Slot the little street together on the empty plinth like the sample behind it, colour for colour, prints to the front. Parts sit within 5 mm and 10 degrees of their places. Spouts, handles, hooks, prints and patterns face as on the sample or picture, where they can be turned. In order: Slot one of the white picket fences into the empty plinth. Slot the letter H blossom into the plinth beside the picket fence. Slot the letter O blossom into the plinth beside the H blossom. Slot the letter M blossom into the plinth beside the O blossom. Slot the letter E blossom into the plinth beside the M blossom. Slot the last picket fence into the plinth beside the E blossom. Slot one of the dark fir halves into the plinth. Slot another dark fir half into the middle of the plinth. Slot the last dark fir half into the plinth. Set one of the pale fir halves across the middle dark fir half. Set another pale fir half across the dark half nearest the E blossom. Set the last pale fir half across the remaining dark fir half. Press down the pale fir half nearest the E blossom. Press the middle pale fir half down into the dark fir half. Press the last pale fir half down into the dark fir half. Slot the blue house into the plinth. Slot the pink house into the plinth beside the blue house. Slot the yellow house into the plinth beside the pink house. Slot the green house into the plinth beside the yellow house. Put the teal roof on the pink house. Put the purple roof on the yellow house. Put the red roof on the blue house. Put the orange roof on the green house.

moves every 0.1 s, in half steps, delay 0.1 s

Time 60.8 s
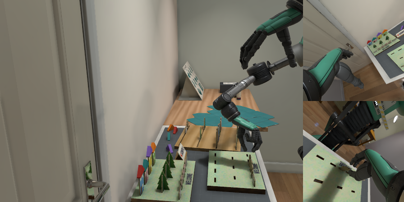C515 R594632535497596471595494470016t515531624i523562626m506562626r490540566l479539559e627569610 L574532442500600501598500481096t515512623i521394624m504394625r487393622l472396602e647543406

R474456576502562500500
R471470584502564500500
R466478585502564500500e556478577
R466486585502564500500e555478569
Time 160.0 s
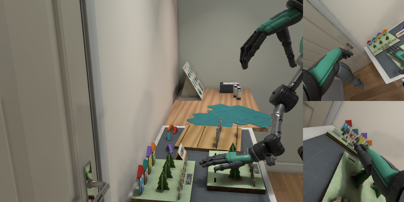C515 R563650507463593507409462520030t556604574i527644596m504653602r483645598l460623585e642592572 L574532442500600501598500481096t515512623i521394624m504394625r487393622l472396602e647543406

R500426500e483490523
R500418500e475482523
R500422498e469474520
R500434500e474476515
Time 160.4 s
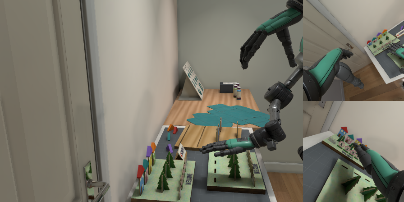C515 R563634507462592506410462520030t556604574i527644596m504653602r483645598l460623585e638589577 L574532442500600501598500481096t515512623i521394624m504394625r487393622l472396602e647543406

R500452500e484486509
R500466500
R500484500
hold
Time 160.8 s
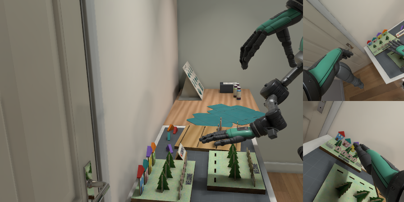C515 R563625507463592507410462520030t556604574i527644596m504653602r483645598l460623585e634586580 L574532442500600501598500481096t515512623i521394624m504394625r487393622l472396602e647544406

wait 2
Rt503498501i500498502
Rt518481511i499491510m501494506r500491508l500499501
Rt521453530i498482517m501479516r502453523l502479515
Rt501425544i497467524m502469520r505410505l511437514
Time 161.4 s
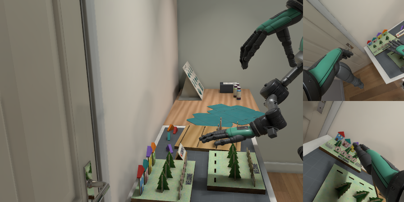C515 R563625507463592507410462520032t561600577i527641599m504652603r483643599l460623586e634586580 L574532442500600501598500481096t515512623i521394624m504394625r487393622l472396602e647543406

Rt458409541i498475517m502463516r507410466l517421485
Rt443426523m501472508r506443449l514441461
Rt456457506i499491504l511476463
Rt480479497l505498481
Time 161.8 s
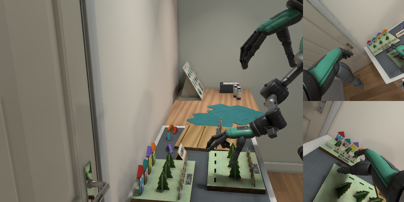C515 R563625507463592507410462520089t540508626i524612622m506612624r490542582l474541579e634586580 L574532442500600501598500481096t515512623i521394624m504394625r487393622l472396602e647543406

Rt492492498r500500494
R501492504t493506500i500494502m500494501l501500497
R502484511t495511501i500489501m500489500e491490513
R503478525499502496500t497513501i500489501m500487500l500500499e482482529
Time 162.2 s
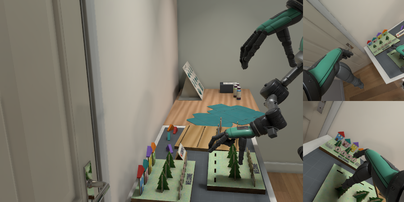C515 R563625507463592507410462520096t518489624i523605625m506605625r490540567l479539560e634586580 L574532442500600501598500481096t515512623i521394624m504394625r487393622l472396602e647543406

R503476544499502494500t500509501i500489500m500488500e484482546
R507478565500502492500t500505500i500490499m500488500e495492564
R511480584498502491500i500489500m500488500e506498581
R515484597498502489500t500501498i500489500m500488500e514500591
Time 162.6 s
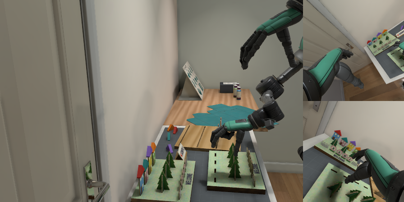C515 R564620515466594507409465521071t515504627i523590626m506590625r490540566l479539560e632583588 L574532442500600501598500481096t515512623i521394624m504394625r487393622l472396602e647543406

R515488605499502487500t500507499i500488500m500488500e528504592
R515492607499502487500t500511500i500488500m500488500
R514496609498504489500t500511500i500488500m500488500
R516498610498504489500t500511500i500488500m500488500
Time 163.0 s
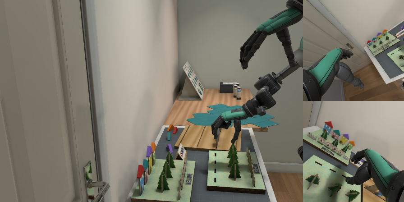C515 R567617533472596506407472523054t515507624i523577625m506576625r490540566l479539560e636583607 L574532442500600501598500481096t515512623i521394624m504394625r487393622l472396602e647543406

R516498610497502487500t500511500i500494500m500495500
R514502609497502487500t500511500i500494500m500495500e543476587
R514502609499504487500t500511500e547470581
R514504609498504489500t500502499i500497499e550466576
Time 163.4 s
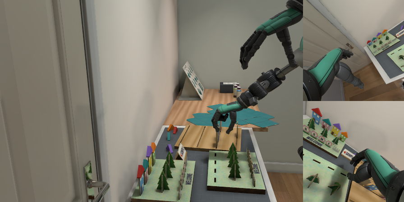C515 R570617558481598504405481525027t515523625i523565626m506564625r490540566l479539560e646581625 L574532442500600501598500481096t515512623i521394624m504394625r487393622l472396602e647543406

R515504607496502489500t500506499i500495499m500496499r500500498l500500498
R516508610497502487500t500504500i501500500m501500500r500500501l501500500
R516508610499502487500t500504499i500499500m500499499r499500500
R515512607498504489500t499500500i500502500m500502500r500500501l500500501
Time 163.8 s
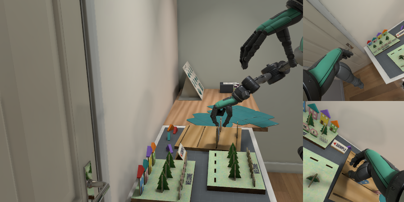C515 R574618580489599502404489527016t515530624i524560625m506561625r490540565l479539559e657573640 L574532442500600501598500481096t515512623i521394624m504394625r487393622l472396602e647544406

R514514603496504489500t499501500
R512516592498502491500
R511516576498502491500e533466527
R507516555
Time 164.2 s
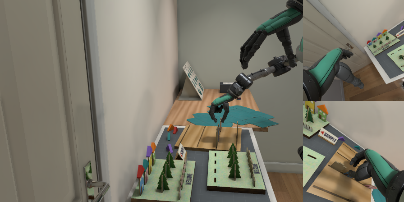C515 R577621601496600500404496529016t515531624i524562625m506562625r490540566l478539560e668566649 L574532442500600501598500481096t515512623i521394624m504394625r487393622l472396602e647543406

R505516536499502496500
R503514517
R500506508
hold
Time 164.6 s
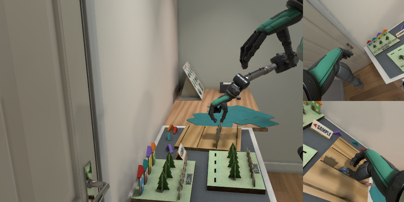C515 R578624609499600499404500530015t515532624i524562625m506562625r490540566l478539560e671563652 L574532442500600501598500481096t515512623i521394624m504394625r487393622l472396602e647543406

hold
hold
R500510498
R500522498
R502532500
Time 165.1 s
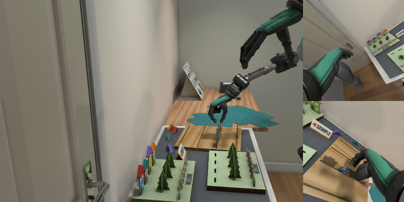C515 R578625610499600500405499530015t515532624i524562625m506562625r490540566l478539560e671563651 L574532442500600501598500481096t515512623i521394624m504394625r487393622l472396602e647543406

R500532500t500502500i500499500m500498500
R500526500t500504500i500496500m500496500
R500518500
R500510500t500504500i500496500m500496500
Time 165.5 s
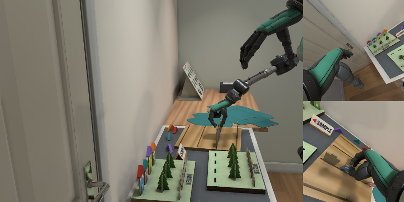C515 R578631610499600500405500530014t515533624i524561625m506562625r490540566l478539560e671565650 L574532442500600501598500481096t515512623i521394624m504394625r487393622l472396602e647543406

Rt500504500i500496500m500496500
Ri500496500m500496500
Rt500504500i500496500m500496500
Rt500501500i500495500m500495500
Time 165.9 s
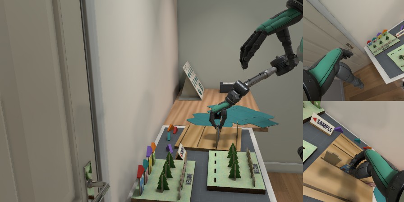C515 R578633609499600500405500530003t515538624i524556625m506556625r490540566l478539560e671566650 L574532442500600501598500481096t515512623i521394624m504394625r487393622l472396602e647543406

Ri500499500m500499500
Rt501506498i499498499m500498499r500500499l500500499
Rt501512496i499497498m499497498r500500497l501500497
R500498500t502514495i499496498m499495497
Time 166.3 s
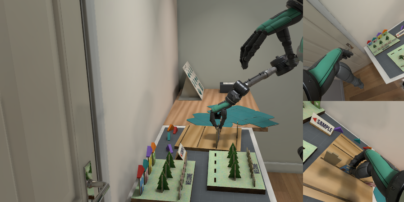C515 R578633609499600500405499530002t515537625i524554626m507554626r490540566l478539560e671566650 L574532442500600501598500481096t515512623i521394624m504394625r487393622l472396602e647543406

R500488500i499495498r500500497
R500474500i499494498m500494497r500500497l501500498
R500456500t501512496l501500498
R500444498r500500497l500500498
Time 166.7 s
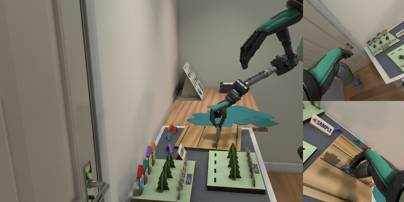C515 R578631610499600500405499530000t515540624i524554625m506554625r490540562l479539556e671565651 L574532442500600501598500481096t515512623i521394624m504394625r487393622l472396602e647543406

R498426491500498500500i498494498r500500497l500500498
R495412485
R493400474r500501497l500501498e481476504
R491398463500498500500e470480498
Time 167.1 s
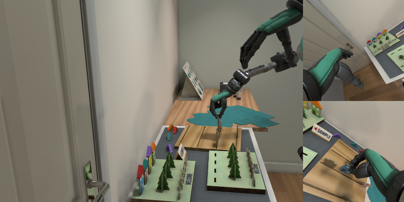C515 R577619608499600500404499529000t515539624i524554625m507554625r490540559l479539554e671561652 L574532442500600501598500481096t515512623i521394624m504394625r487393622l472396602e647543406

R486400448500498502500e457488491
R484406438r499501499l500501499
R482414427
R480424418500498500500
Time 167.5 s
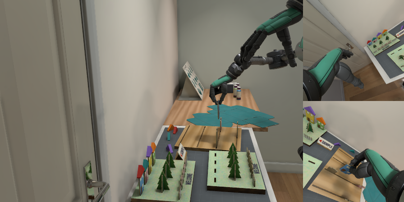C515 R576599600498600500404498528000t515539624i523554625m507554625r491541557l479540552e662558650 L574532442500600501598500481096t515512623i521394624m504394625r487393622l472396602e647543406

R478434410r500502499l500501499
R475444405502498500500
R474456399e410492432
R475466395502498502500
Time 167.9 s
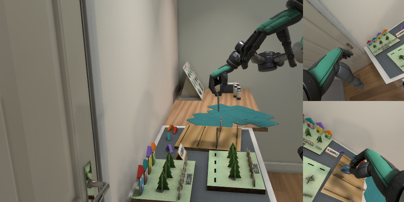C515 R571582581498600500404498527000t515539624i523554625m507554625r490543556l478542551e645559640 L574532442500600501598500481096t515512623i521394624m504394625r487393622l472396602e647543406

R473476392
R474488390500498502500
R474498390500498502500
R476508391
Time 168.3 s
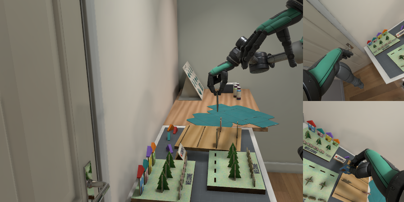C515 R566577559497600500404497526000t515539624i523554625m507554625r490543556l478542551e629558624 L574532442500600501598500481096t515512623i521394624m504394625r487393622l472396602e647543406

R475520393500498502500e459496414
R475532395e468498416
R475544401499498504500e476504417
R477554405e486510421
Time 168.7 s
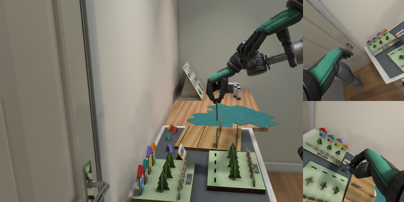C515 R561581537497600501403497525000t515539624i523554625m507554625r490543556l478542551e620557606 L574532442500600501598500481096t515512623i521394624m504394625r487393622l472396602e647543406

R479568414
R482576421500498502500e496508432
R483588433e495494446
R485596446e496494450
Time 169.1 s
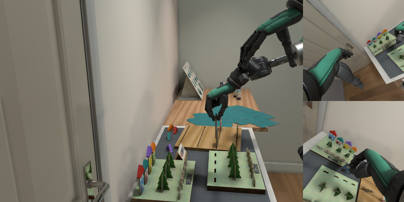C515 R556594519496600501403495524000t515539624i523554625m507554625r490543556l478542551e618559590 L574532442500600501598500481096t515512623i521394624m504394625r487393622l472396602e647543406

R488600461498498502500e504514460
R492598470e512530464
R495588483500498502500e518538473
R498576491
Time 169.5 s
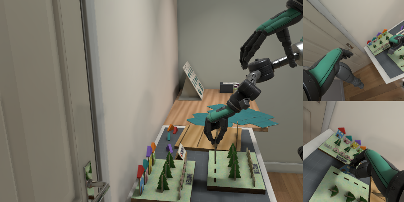C515 R554613509495600501403495523000t515539624i523554625m507554625r490543556l478542551e619561580 L574532442500600501598500481096t515512623i521394624m504394625r487393622l472396602e647543406

R500556498
R502538500498500502500
R502518502
hold
